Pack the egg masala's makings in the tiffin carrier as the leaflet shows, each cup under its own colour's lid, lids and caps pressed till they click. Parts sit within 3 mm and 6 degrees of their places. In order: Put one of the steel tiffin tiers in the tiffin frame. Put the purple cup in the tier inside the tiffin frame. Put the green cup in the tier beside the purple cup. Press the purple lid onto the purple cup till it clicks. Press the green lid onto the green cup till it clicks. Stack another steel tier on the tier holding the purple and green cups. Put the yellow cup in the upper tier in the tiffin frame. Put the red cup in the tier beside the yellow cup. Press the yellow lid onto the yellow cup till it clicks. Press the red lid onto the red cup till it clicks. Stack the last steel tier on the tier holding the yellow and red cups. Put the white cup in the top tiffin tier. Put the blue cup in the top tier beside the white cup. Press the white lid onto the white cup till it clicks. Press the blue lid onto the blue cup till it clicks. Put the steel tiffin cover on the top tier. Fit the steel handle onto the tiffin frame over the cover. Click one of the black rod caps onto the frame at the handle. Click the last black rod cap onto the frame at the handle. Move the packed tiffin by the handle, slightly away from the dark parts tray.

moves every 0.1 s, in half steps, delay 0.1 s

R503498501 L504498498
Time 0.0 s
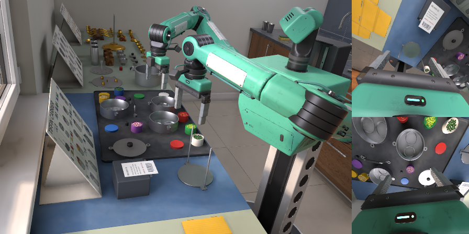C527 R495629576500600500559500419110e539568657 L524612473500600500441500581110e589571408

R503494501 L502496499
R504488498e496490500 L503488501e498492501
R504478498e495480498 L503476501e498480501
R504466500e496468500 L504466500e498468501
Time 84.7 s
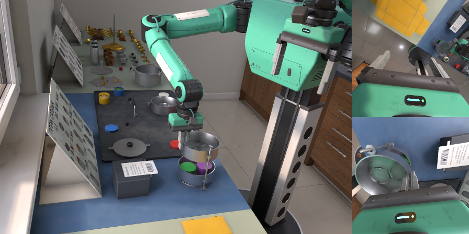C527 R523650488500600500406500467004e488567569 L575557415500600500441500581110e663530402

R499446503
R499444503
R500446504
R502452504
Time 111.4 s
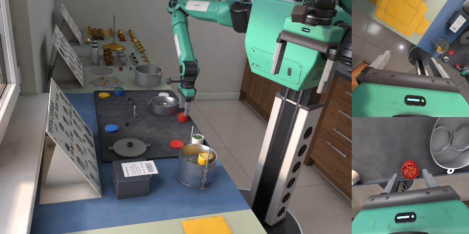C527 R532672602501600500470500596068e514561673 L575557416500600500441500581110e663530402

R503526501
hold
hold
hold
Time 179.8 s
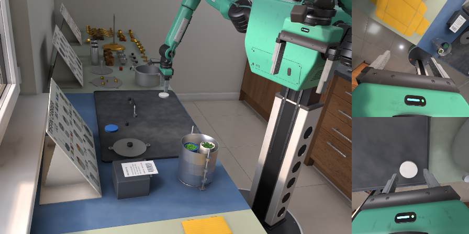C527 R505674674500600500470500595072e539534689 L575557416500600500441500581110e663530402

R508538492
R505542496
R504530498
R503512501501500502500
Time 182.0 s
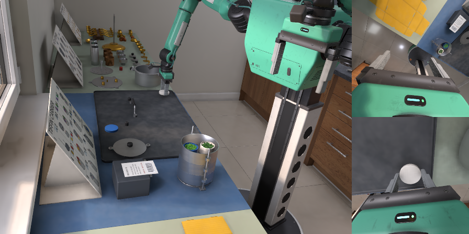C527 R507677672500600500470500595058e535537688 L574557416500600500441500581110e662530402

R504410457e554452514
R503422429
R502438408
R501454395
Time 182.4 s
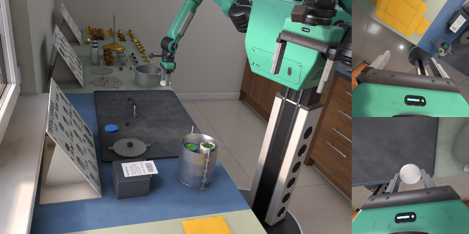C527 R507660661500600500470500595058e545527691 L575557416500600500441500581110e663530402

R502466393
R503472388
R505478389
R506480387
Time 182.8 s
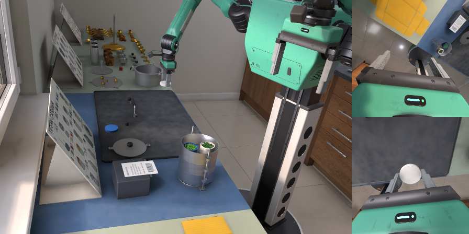C527 R507652638500600500470500595058e543528691 L575557416500600500441500581110e662530402

R507482388
R511480387
R515480387
R518482388
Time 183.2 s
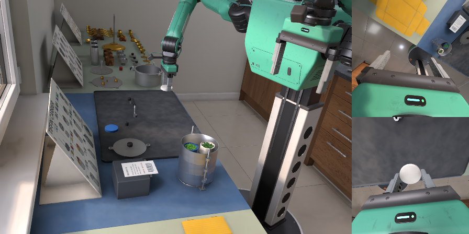C527 R508648615500600501469500595058e533539687 L575557416500600500441500581110e663530402

R521482389
R525480390
R528480391497502499500
R530480392e426570423
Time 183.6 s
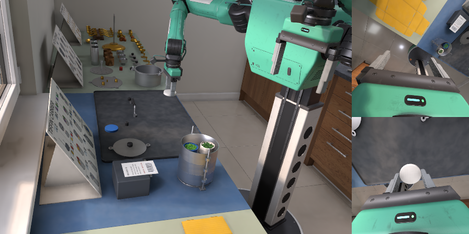C527 R513644591500600500469500595058e519554679 L575557416500600500441500581110e663530402

R535482392e426570412
R537480393e429570400
R542482393e434568389
R541480396
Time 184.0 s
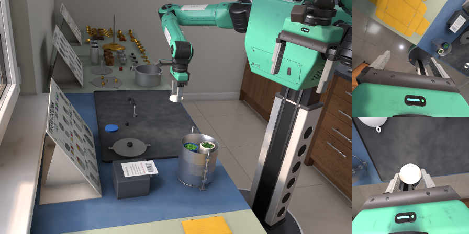C527 R520641568500600500470500595058e504569661 L575557416500600500441500581110e663530402

R541482396
R543484395
R543486395
R543488395e475536363
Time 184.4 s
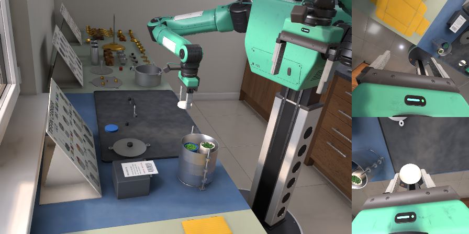C527 R528637546500600500470500595058e493581635 L575557415500600500441500581110e663530402

R543490395499500498500
R542492398
R543494395
R541498396
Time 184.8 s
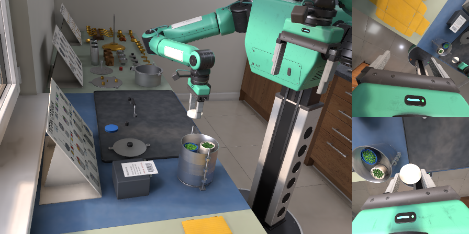C527 R536636523500600501470500595058e489588606 L575557415500600500441500581110e663530402

R541504396
R539512403
R535528418
R526540439
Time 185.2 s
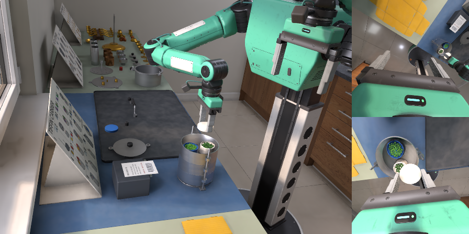C527 R544638501500600501470499595058e493593581 L575557415500600500441500581110e663530402

R512540467
R504532490
hold
R500504504
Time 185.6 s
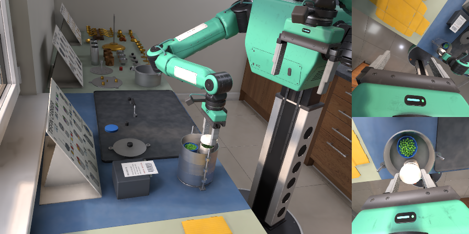C527 R547646495500600500470500595058e498597573 L575557415500600500441500581110e663530402

hold
hold
hold
hold
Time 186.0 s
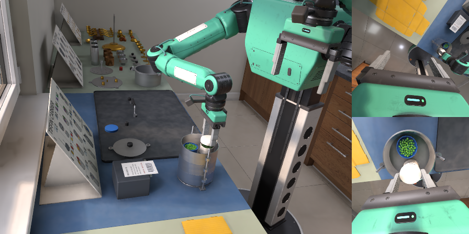C527 R547646495500600500470500595058e498597573 L575557415500600500441500581110e663530402

R500498504
R500498506
R500498504
hold
hold
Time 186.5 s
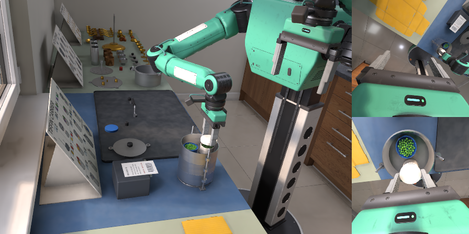C527 R547646495500600500470500595058e498597573 L575557415500600500441500581110e663530402

R501512502
R502524504
R502526504
R499524503
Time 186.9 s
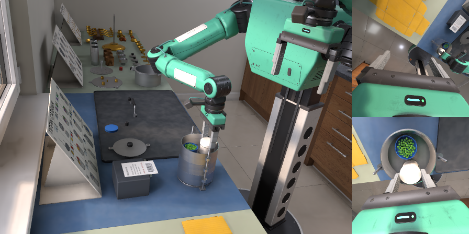C527 R547649495500600500470500595058e498598574 L575557415500600500441500581110e663530402

R499522503
R502518504
R501516502
hold
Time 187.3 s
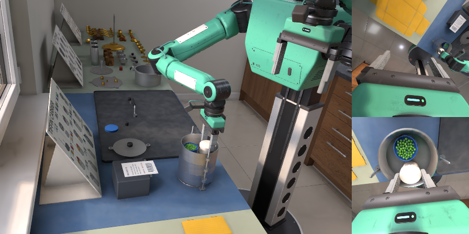C527 R547651495499600500470500595058e499600574 L575557416500600500441500581110e663530402

R501508502
R501500502
hold
hold
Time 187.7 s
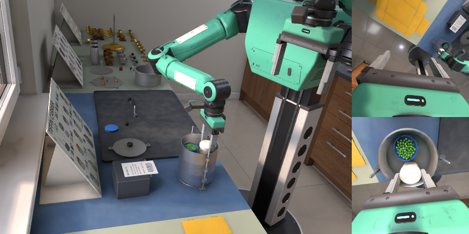C527 R547651495500600500470499595058e499600574 L575557415500600500441500581110e663530402

R502500504
hold
R501500502499500498514
hold
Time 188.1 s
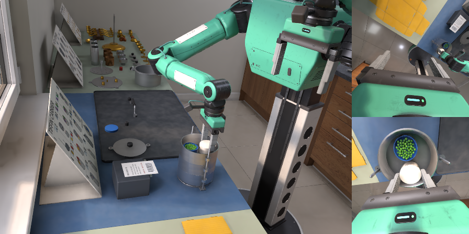C527 R547651495500600500470500595060e499600574 L575557415500600500441500581110e663530402

hold
hold
R502496504
R500482504
R498466505e490480496
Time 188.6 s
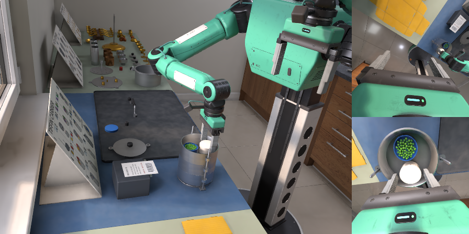C527 R547651495500600500470500595072e499600574 L575557415500600500441500581110e663530402

R488446512
R474434520
R449442539
R426462555
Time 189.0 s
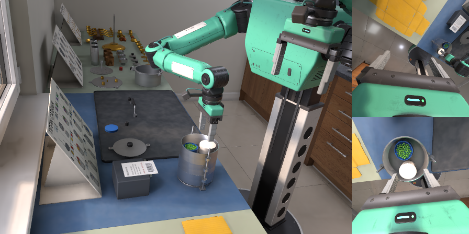C527 R543640498500600500470500595072e495594576 L575557415500600500441500581110e663530402

R414484564
R412496565
R412502565
R414506564
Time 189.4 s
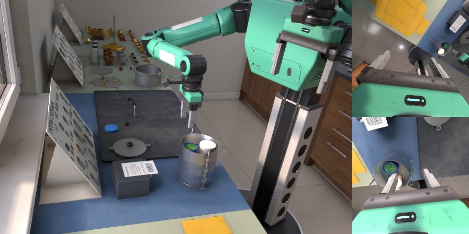C527 R525637511501600500470500595072e489589594 L575557415500600500441500581110e663530402

R412512565
R414516564e498476583
R413520567
R412520565
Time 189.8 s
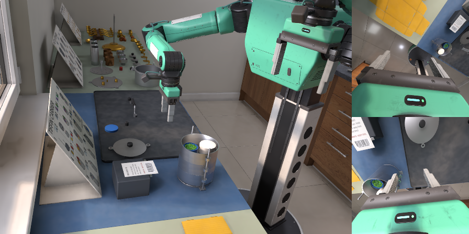C527 R506640524501600500470500595072e488584613 L575557415500600500441500581110e663530402

R416524564
R417526561
R417528561
R418530563
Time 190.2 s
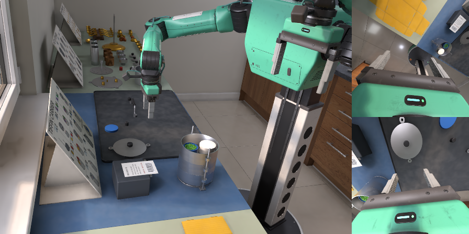C527 R488645537501600500470500595072e490581628 L575557415500600500441500581110e663530402

R420532562499500503500
R419534560
R419538560e507492523
R423542559
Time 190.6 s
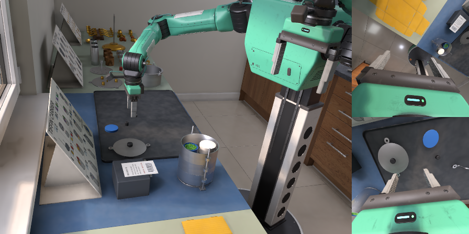C527 R470653550500600500470500595072e493579637 L575557416500600500441500581110e663530402

R425548558
R431556553
R444560543
R459562532
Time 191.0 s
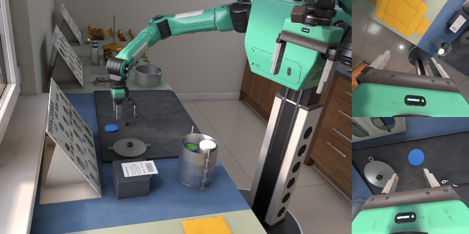C527 R454664561501600500470500595072e494579640 L575557416500600500441500581110e663530402

R475554519
R490536508
R499516503
R503504501
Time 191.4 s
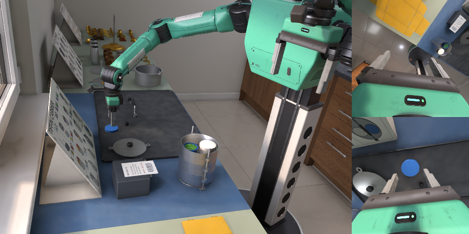C527 R449674565500600500469500595072e495584638 L575557416500600500441500581110e663530402

hold
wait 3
R502498499
R504498498
hold
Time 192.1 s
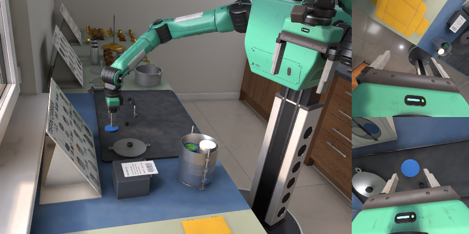C527 R449674565500600500470500595072e495584638 L575557416500600500441500581110e663530402

hold
hold
R498514501
R496530500
R498540501
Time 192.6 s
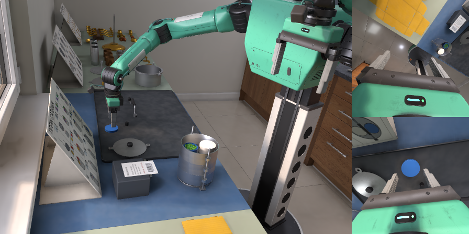C527 R449675564500600500470500595072e495585637 L575557416500600500441500581110e663530402

R500538500
R503524501
hold
hold
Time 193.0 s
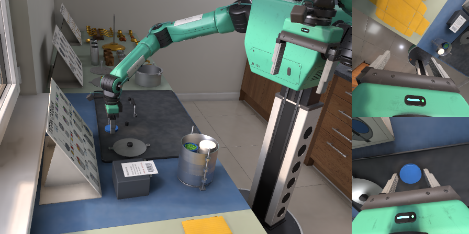C527 R449683564500600500470500595072e495588635 L575557415500600500441500581110e663530402

hold
R502498499500500500460
R500498500500500500460
R500498500500500500460
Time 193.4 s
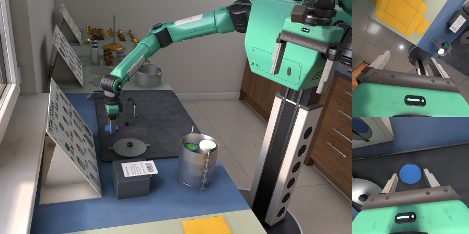C527 R449683564500600500470500595064e495588635 L575557416500600500441500581110e663530402

R503496501500500500490
R503494501500500500490
R503480501500500500490
R502460499
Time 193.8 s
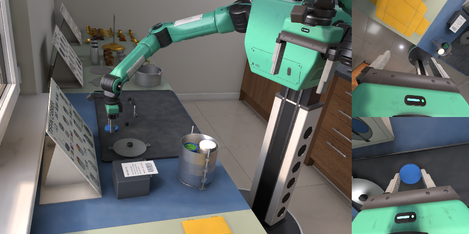C527 R449683564500600500470500595058e495588635 L575557416500600500441500581110e663530402

R503430497
R510410492
R529404475
R548412460e490470502
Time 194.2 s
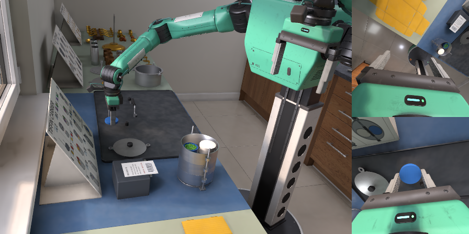C527 R449670563500600500470500595058e495583638 L575557416500600500441500581110e663530402

R564422445
R571434437
R577444431
R579452430
